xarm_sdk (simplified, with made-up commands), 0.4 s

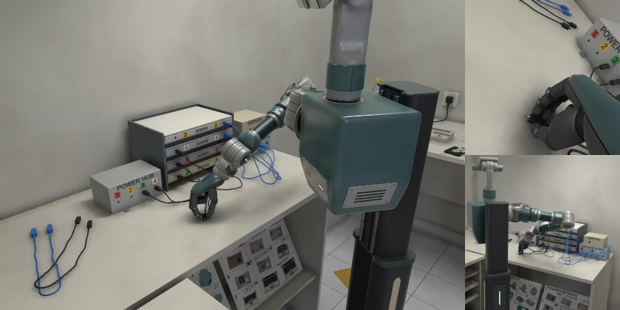R 315 -328 15, 2 16 -99, 99 -14 0, 8, tips 15 35 124, 24 58 125, 7 58 124, -10 40 66, -21 39 59. Base. Camera 408 691 639, -17 -91 -38, -98 18 -1
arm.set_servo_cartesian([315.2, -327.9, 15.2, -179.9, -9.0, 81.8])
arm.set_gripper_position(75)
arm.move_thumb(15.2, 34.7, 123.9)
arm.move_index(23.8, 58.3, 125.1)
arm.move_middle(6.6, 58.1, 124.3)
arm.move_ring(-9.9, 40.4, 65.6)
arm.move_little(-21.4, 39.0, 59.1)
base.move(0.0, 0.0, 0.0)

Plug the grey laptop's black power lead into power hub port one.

arm.set_servo_cartesian([314.6, -327.8, 13.8, -179.7, -9.0, 81.8])
arm.set_gripper_position(0)
arm.move_thumb(20.2, 69.3, 106.7)
arm.move_index(20.7, 40.2, 118.0)
arm.move_middle(5.0, 41.7, 116.4)
arm.move_ring(-9.9, 40.4, 61.3)
arm.move_little(-20.2, 40.0, 55.0)
base.move(-0.1, 0.0, 0.0)
